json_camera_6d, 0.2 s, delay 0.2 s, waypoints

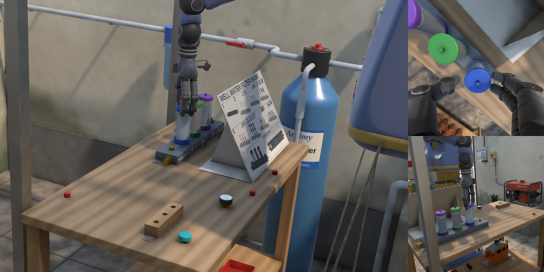R -70 -102 2060, -9 93 35, 30 36 -88, 64, tips 0 -44 177, 15 43 178, -15 42 178. Base. Camera 798, 8 -93 -35
{"arm": {"position": [-0.070, -0.102, 2.060], "rotation": [0.951, -0.028, 0.309, 0.298, 0.359, -0.884], "gripper": 0.064, "thumb": [0.000, -0.044, 0.177], "index": [0.015, 0.043, 0.178], "middle": [-0.015, 0.042, 0.178]}, "base": [0.000, 0.000, 0.000]}

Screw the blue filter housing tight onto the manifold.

{"arm": {"position": [-0.071, -0.101, 2.059], "rotation": [0.451, -0.278, 0.848, 0.889, 0.228, -0.398], "gripper": 0.065, "thumb": [0.000, -0.044, 0.177], "index": [0.015, 0.043, 0.178], "middle": [-0.015, 0.042, 0.178]}, "base": [0.000, 0.000, 0.000]}
